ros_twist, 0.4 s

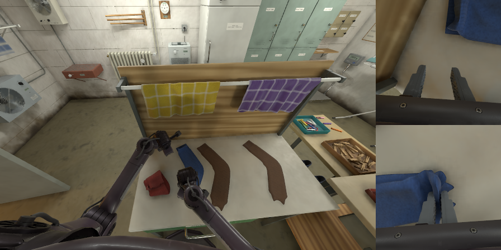R 344 46 816, 2 -1 -100, -96 29 -2, 8. L 553 204 886, 40 11 -91, -70 -61 -37, 40. Base. Head 9 45. Camera 134 13 1524, 70 10 -70, 15 -99 0

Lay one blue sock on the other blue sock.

right_twist: {linear: {x: -0.006, y: -0.003, z: 0.007}, angular: {x: 0.01, y: 0.01, z: 0.00}}
right_gripper: {position: 0.006}
left_twist: {linear: {x: -0.006, y: 0.015, z: 0.003}, angular: {x: 0.00, y: 0.00, z: 0.00}}
left_gripper: {position: 0.040}
cmd_vel: {linear: {x: 0.000, y: 0.000}, angular: {z: 0.000}}
head: {pan: 0.00, tilt: 0.00}
